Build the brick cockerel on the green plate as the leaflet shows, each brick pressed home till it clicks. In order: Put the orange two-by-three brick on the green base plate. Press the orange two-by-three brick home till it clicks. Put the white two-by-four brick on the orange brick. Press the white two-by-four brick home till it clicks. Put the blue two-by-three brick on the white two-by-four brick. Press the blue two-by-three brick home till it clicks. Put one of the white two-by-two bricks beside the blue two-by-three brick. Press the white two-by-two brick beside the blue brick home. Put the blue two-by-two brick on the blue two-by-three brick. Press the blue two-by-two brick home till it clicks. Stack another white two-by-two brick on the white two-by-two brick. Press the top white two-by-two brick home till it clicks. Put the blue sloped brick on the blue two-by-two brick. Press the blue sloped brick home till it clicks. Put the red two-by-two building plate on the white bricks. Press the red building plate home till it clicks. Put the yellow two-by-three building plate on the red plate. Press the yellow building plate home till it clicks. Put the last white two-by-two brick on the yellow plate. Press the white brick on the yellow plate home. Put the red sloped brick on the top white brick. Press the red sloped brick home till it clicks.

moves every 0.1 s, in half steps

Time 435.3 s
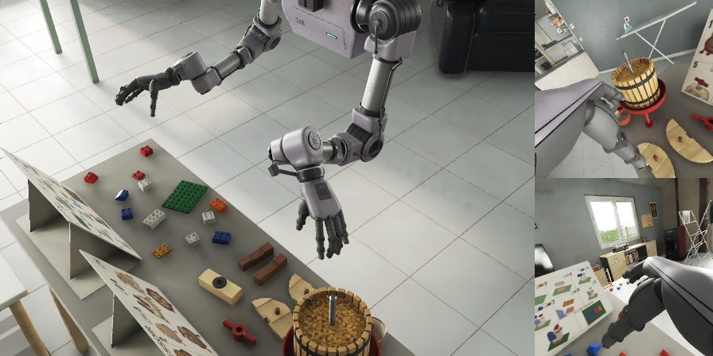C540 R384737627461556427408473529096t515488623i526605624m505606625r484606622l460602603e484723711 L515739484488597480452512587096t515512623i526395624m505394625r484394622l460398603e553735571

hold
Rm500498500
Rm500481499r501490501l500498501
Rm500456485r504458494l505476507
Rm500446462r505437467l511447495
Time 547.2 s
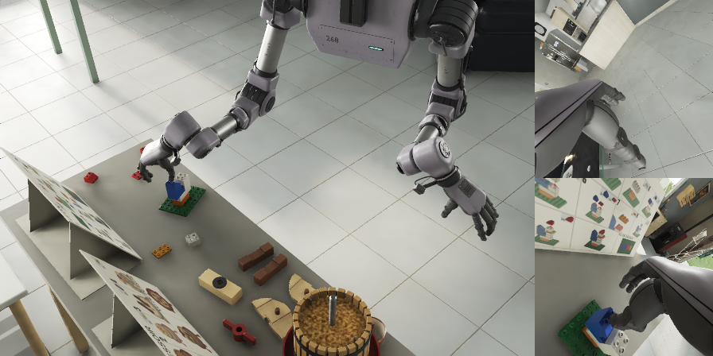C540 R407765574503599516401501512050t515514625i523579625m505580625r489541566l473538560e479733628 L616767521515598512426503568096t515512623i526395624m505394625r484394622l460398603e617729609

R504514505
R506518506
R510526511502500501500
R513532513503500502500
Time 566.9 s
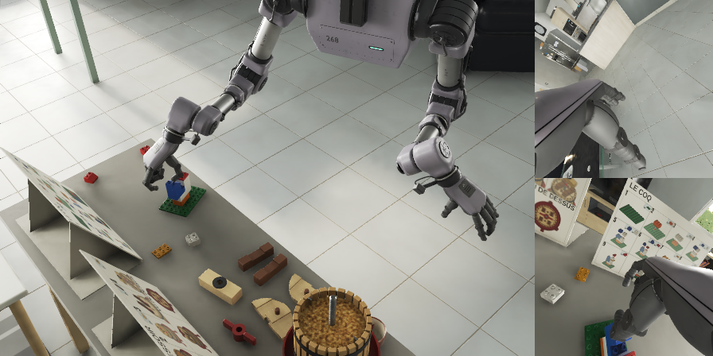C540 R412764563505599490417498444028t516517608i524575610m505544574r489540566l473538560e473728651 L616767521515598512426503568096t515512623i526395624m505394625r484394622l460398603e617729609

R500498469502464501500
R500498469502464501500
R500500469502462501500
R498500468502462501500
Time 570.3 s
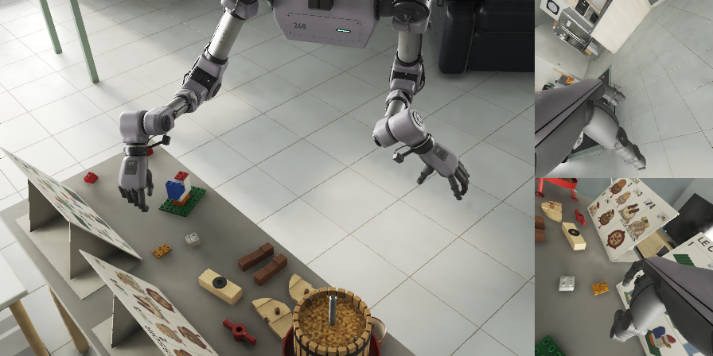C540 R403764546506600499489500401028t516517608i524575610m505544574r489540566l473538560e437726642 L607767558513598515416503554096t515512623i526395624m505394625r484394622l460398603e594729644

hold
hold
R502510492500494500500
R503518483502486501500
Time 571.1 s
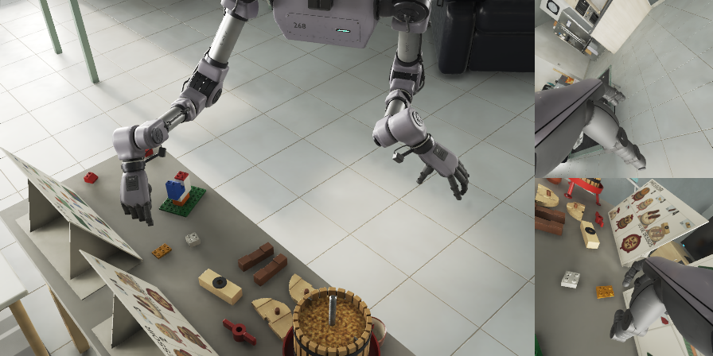C540 R404772538504600501514501401028t516517608i524575610m505544574r489540566l473538560e439726631 L607767558513598515416503554096t515512623i526395624m505394625r484394622l460398603e594729644

R507532469500462504500
R507532469500462504500
R505532468500464504500
R506532466501464503500
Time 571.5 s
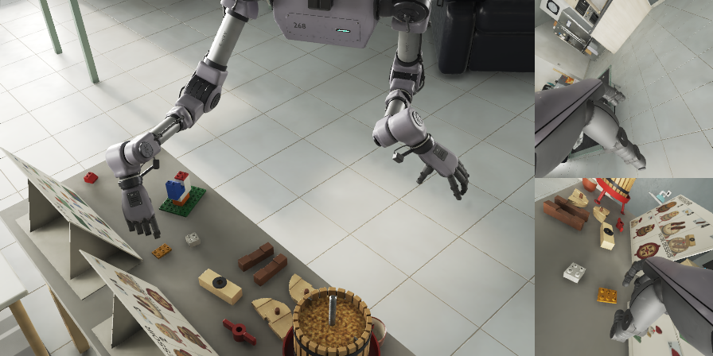C540 R405779532501600502541501409028t516517608i524575610m505544574r489540566l473538560e439722618 L607767558513598515416503554096t515512623i526395624m505394625r484394622l460398603e594729644

R507530469499468502500
R505526473498472503500
R505522480499480502500
R504516486501488503500
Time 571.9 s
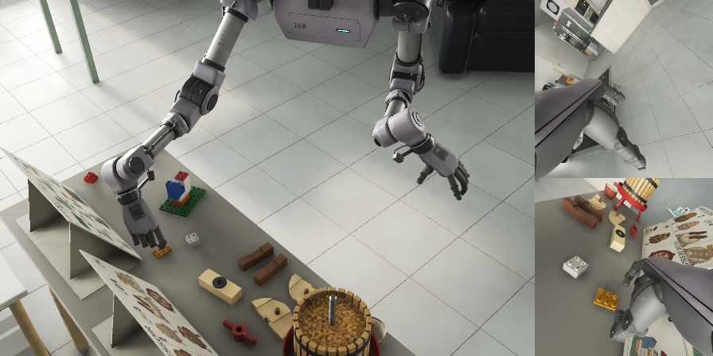C540 R406784526500600501557501418028t516517608i524576610m505544574r489540566l473538560e439716606 L607767558513598515416503554096t515512623i526395624m505394625r484394622l460398603e594729644

R502510492501494503500
R501506494499496502500
hold
hold
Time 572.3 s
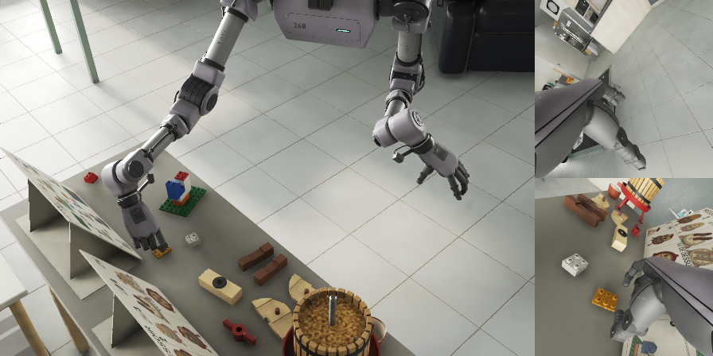C540 R407785525498600501559502419028t516517608i524575610m505544574r489540566l473538560e439714603 L607767558513598515416503554096t515512623i526395624m505394625r484394622l460398603e594729644

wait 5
R502500501
hold
hold
hold
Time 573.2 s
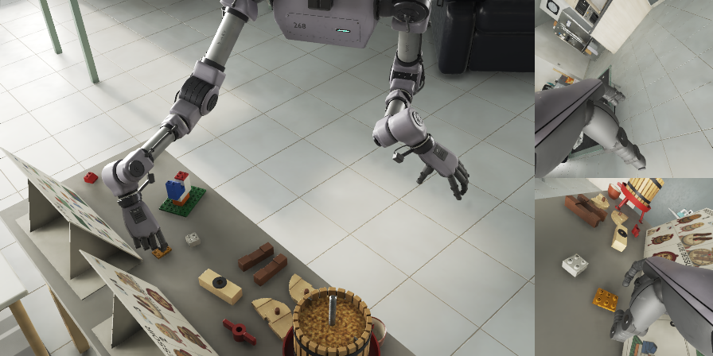C540 R407785525498600501559502419028t516517608i524575610m505544574r489540566l473538560e439714603 L607767558513598515416503554096t515512623i526395624m505394625r484394622l460398603e594729644

R504514500
R510530503501502498500
R511540505
R508540502500502500500
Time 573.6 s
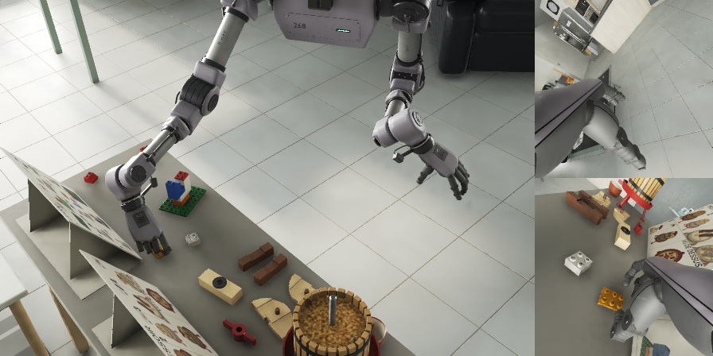C540 R408791526499600501558502418028t516517608i524576610m505544574r489540566l473538560e440714601 L607767558513598515416503554096t515512623i526395624m505394625r484394622l460398603e594729644

R503532499
R500522500
R500512500
hold
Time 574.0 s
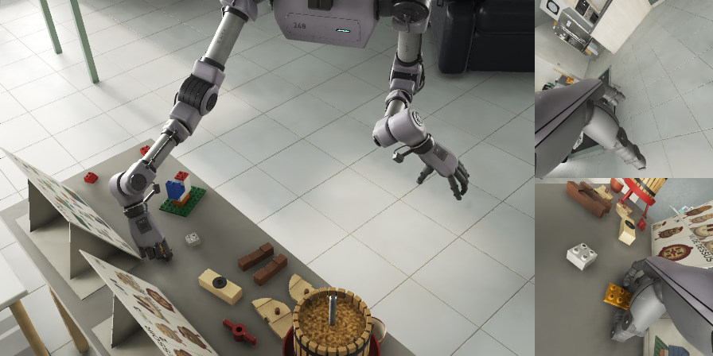C540 R409796526499600501557501418027t516517608i523575610m505544574r489540566l473538560e439711598 L607767558513598515416503554096t515512623i526395624m505394625r484394622l460398603e594729644

hold
Rt500504500i500498500
Rt500507500i500495500
Rt499510500i499492500
Rt500509500i499490500
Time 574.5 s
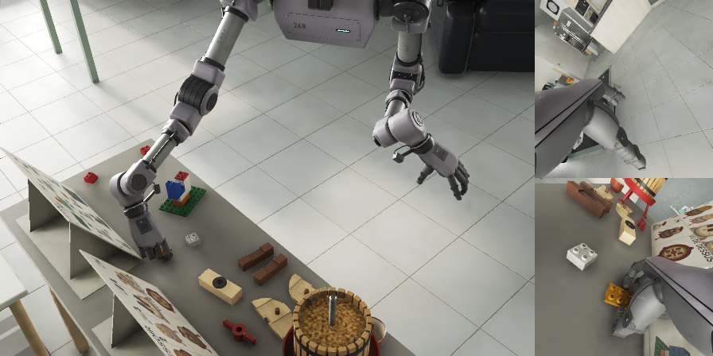C540 R409796526499600501557501418019t516523609i523570609m505544574r489540566l473538560e440711598 L607767558513598515416503554096t515512623i526395624m505394625r484394622l460398603e594729644

Rt500500499i500499500m500500499r500500499l500500499
Rt501500499i500499499m500500497r500500497l500500497
hold
R500496500t500503499i500497499m500500497r500500497l500500497
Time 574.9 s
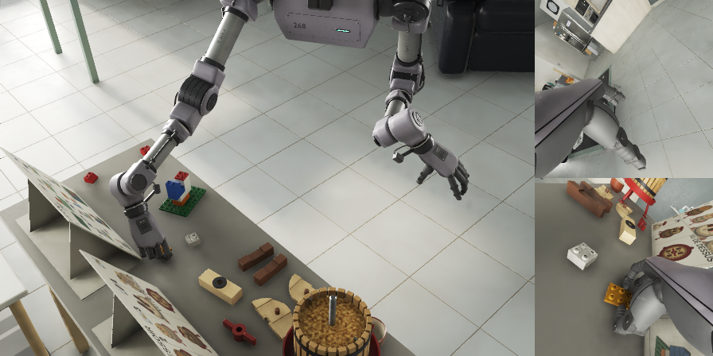C540 R409796526499600501557502418016t516525608i523568609m505544572r489540564l473538557e440711598 L607767558513598515416503554096t515512623i526395624m505394625r484394622l460398603e594729644

R500490500t500504499i500496499m500500497r500500497l500500498
R500484500m500500497r500500497l500500498
R500480500m500500497r500500497l500500498
R500470500m500500497r500501497l500501498
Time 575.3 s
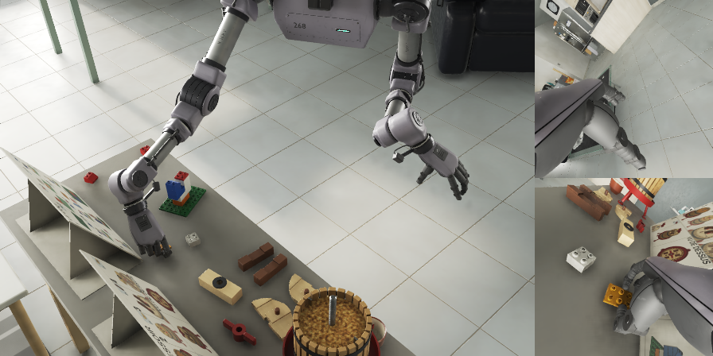C540 R409793526499600501557502418015t515526608i523567609m505544568r489540560l473538554e440713601 L607767558513598515416503554096t515512623i526395624m505394625r484394622l460398603e594729644

R499458502500498500500m500500497
R501434505500494500500i500497499m500501498l500501499
R502416513501490498500m500501498r500501499l500501499
R505406531501488498500
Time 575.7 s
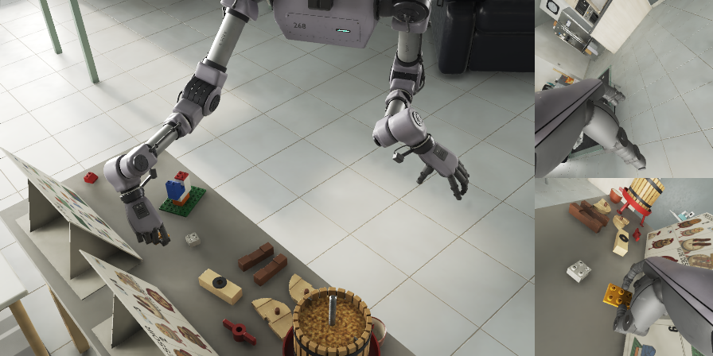C540 R409780527499600501561502420015t515526608i523567609m505545565r488541558l473539553e440718607 L607767558513598515416503554096t515512623i526395624m505394625r484394622l460398603e594729644

R508408549501486498500
R514424574500482500500
R516444589501482498500
R519466603501482498500
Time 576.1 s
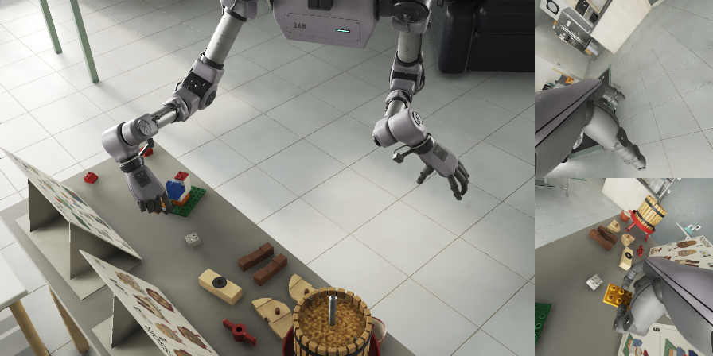C540 R412763541498600501569502428015t515526608i523567609m505545564r488542558l472539552e435722625 L607767558513598515416503554096t515512623i526395624m505394625r484394622l460398603e594729644

R520484606501480498500
R521496608501480498500
R520502610501482498500
R520506610502484497500
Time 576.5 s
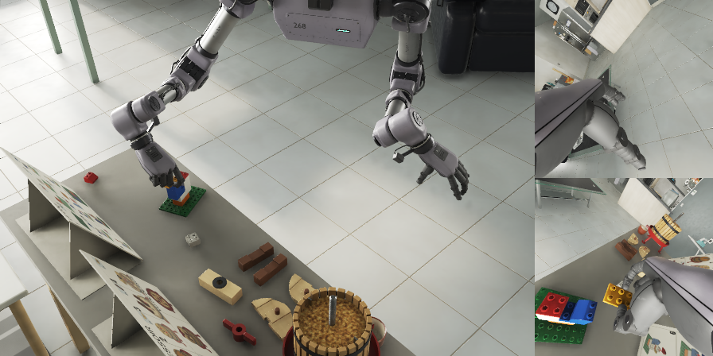C540 R416761564497600501578503438015t515526608i523567609m505545564r488542558l472539552e427720650 L607767558513598515416503554096t515512623i526395624m505394625r484394622l460398603e594729644

R518512605500484496500
R516520589499488497500
R513526571501490498500
R507530542
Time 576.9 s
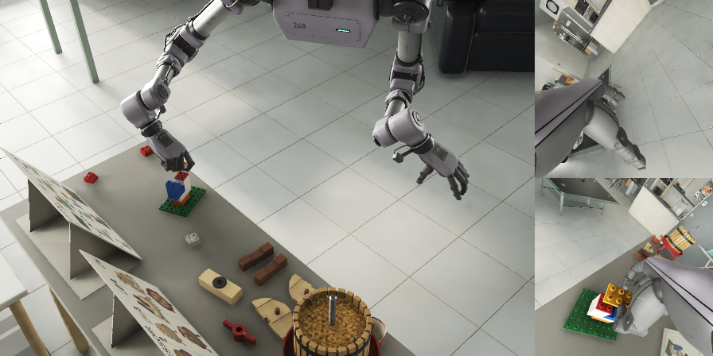C540 R420765583498600501584502446015t515526608i523567609m505545564r488542558l472539552e419708670 L607767558513598515416503554096t515512623i526395624m505394625r484394622l460398603e594729644

R502528515
R501520503
R499510502
R499504502
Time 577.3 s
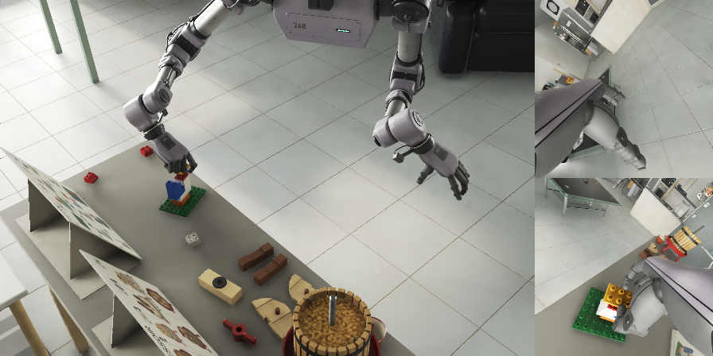C540 R420769585499600501584502446015t515526608i523567609m505545564r488542558l472539552e421709671 L607767558513598515416503554096t515512623i526395624m505394625r484394622l460398603e594729644

hold
hold
hold
R499502502501500503500
R499502502504500505500
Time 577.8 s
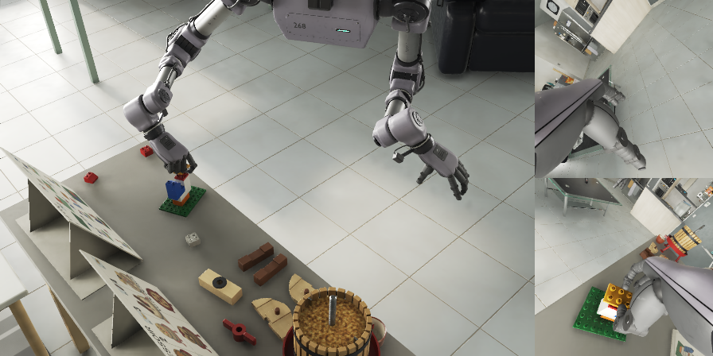C540 R420770585498600502584503446015t515526608i523567609m505545564r488542558l472539552e421710671 L607767558513598515416503554096t515512623i526395624m505394625r484394622l460398603e594729644

R500504500508500507500
R500504500511500509500
R500506500511500509500
R500504500508500507500
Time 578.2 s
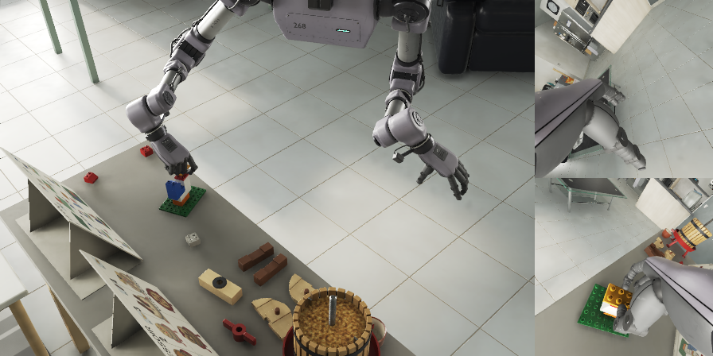C540 R420770585493599508584511447015t515526608i523567609m505545564r488542558l472539552e425714669 L607767558513598515416503554096t515512623i526395624m505394625r484394622l460398603e594729644

R500504500506502506500
R500502500504502505500
R501502498
hold
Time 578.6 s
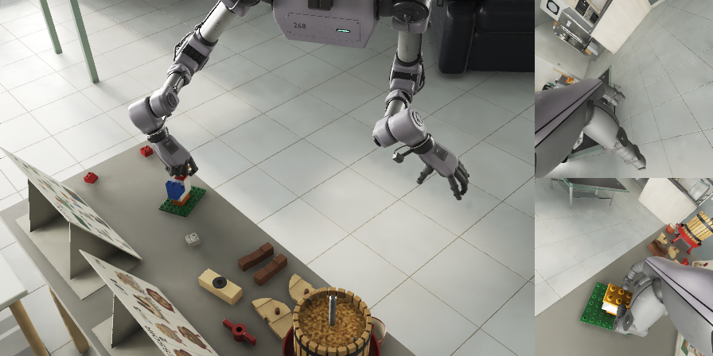C540 R420771586490599511583515446015t515526608i523567609m505545564r488542558l472539552e427716667 L607767558513598515416503554096t515512623i526395624m505394625r484394622l460398603e594729644

hold
hold
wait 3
R503502499502498501500
hold
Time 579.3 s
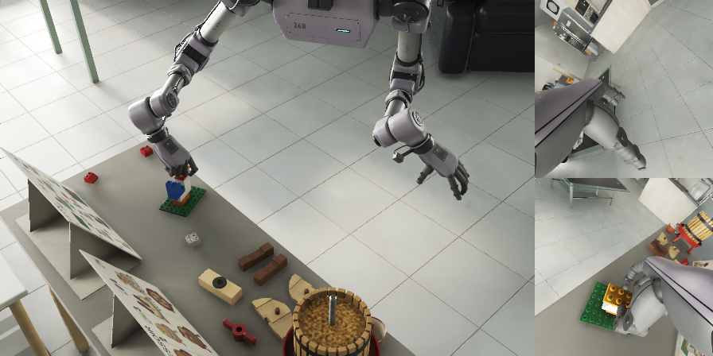C540 R420771585489599511583515447015t515526608i523567609m505545564r488542558l472539552e427717667 L607767558513598515416503554096t515512623i526395624m505394625r484394622l460398603e594729644

R504504498
hold
R501502498
R498502499
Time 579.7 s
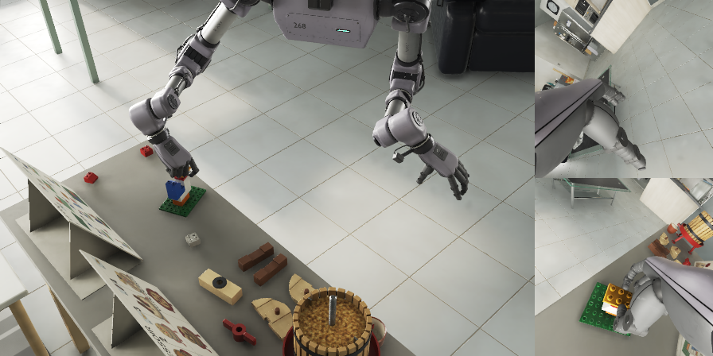C540 R420772585489599512583515447015t515526608i523567609m505545564r488542558l472539552e428718666 L607767558513598515416503554096t515512623i526395624m505394625r484394622l460398603e594729644

R501504498
R501504498
R500504500
R500504500
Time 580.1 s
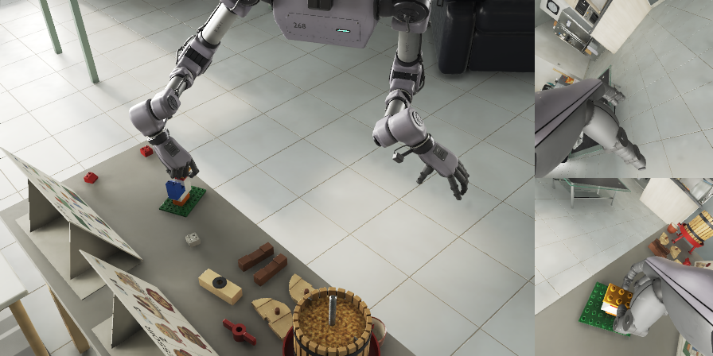C540 R420772585489599512583515447015t515526608i523567609m505545564r488542558l472539552e429719665 L607767558513598515416503554096t515512623i526395624m505394625r484394622l460398603e594729644

hold
hold
R502502501
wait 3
R500500500t500503500i500498500
Rt500501500i500499500
R500500500t500499500i500501500
hold
Rt500499500i500501500
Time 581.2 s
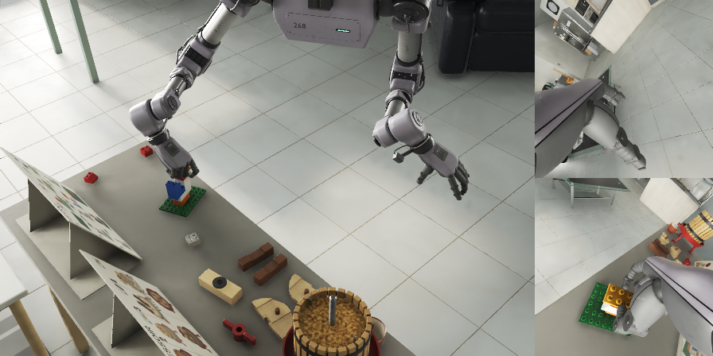C540 R420772585489599512583516447016t515525608i523567609m505545564r488542558l472539552e429719665 L607767558513598515416503554096t515512623i526395624m505394625r484394622l460398603e594729644

Rt500498500i500501500
Rt500496500i500503500
Rt500493501i501507500m500499503r500499502l500499502
Rt500491503i501510503m500499506r500499505l500499504
Rt500491505i501510506m500499507r500499506l500499505
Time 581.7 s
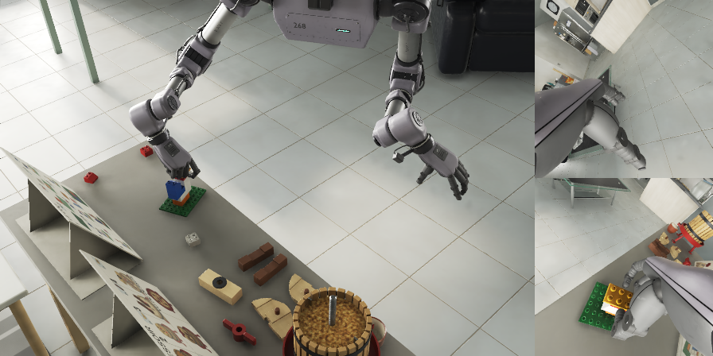C540 R420772585489599512583516447027t515517609i523575609m505544567r488541560l473539554e429719665 L607767558513598515416503554096t515512623i526395624m505394625r484394622l460398603e594729644

Rm500500506r500499505l500499504
Rt500497503m500500504r500499503l500499503
Ri500501501r500500502
hold
R500498500m500500501r500500501
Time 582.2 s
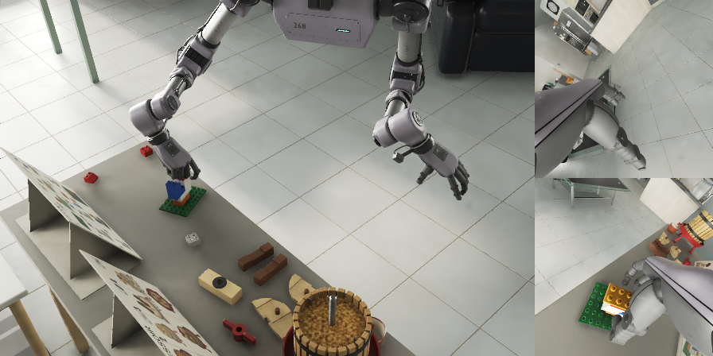C540 R420772585489599512583515447036t515511614i524581615m505543574r489540565l473537559e429719665 L607767558513598515416503554096t515512623i526395624m505394625r484394622l460398603e594729644

hold
R500496500500498500500
R502488501496496500500
R506476501492492498500
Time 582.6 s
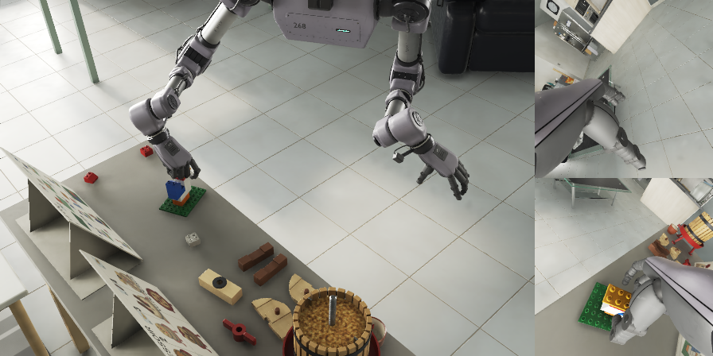C540 R420771585489599511584515448036t515512614i524582615m505543574r489540566l473537559e428718666 L607767558513598515416503554096t515512623i526395624m505394625r484394622l460398603e594729644

R514476499485488493500
R522482495479484492500
R529490492477484491500
R527496493480484490500
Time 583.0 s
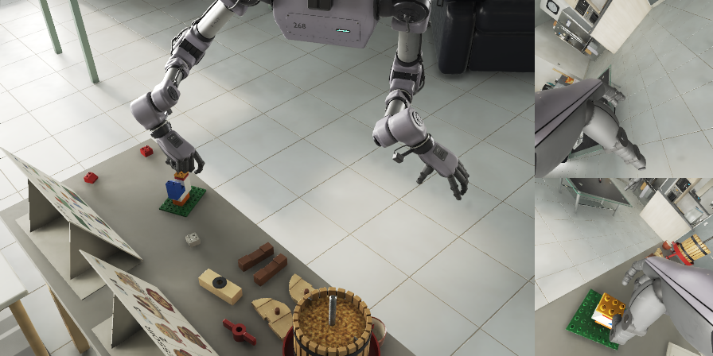C540 R425767583493600497590504456036t515512614i524582615m505543574r489540566l473537559e424713671 L607767558513598515416503554096t515512623i526395624m505394625r484394622l460398603e594729644

R520502494486488492500
R514508492491492495500
R510512495495496497500
R504514498497498498500
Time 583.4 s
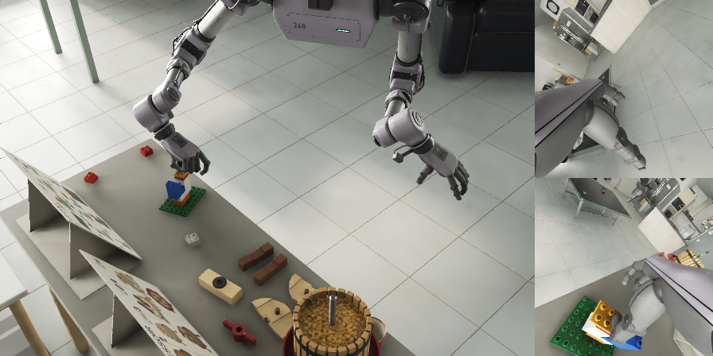C540 R428768582498599489592497462036t515512614i524582615m505543574r489540566l473537559e425714671 L607767558513598515416503554096t515512623i526395624m505394625r484394622l460398603e594729644

R503516499499500497500
R503518499499500495500
R505524499500500493500
R507526500500500493500
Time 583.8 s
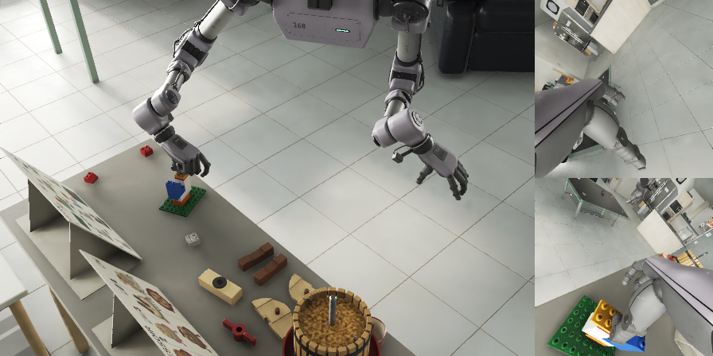C540 R428770582500599488592495462035t515512612i524582615m505543574r489540566l473537559e426715670 L607767558513598515416503554096t515512623i526395624m505394625r484394622l460398603e594729644

R509528501500500493500t500498502
R510528499498500492500t500498503
Rt500497504
R512528500t499497505
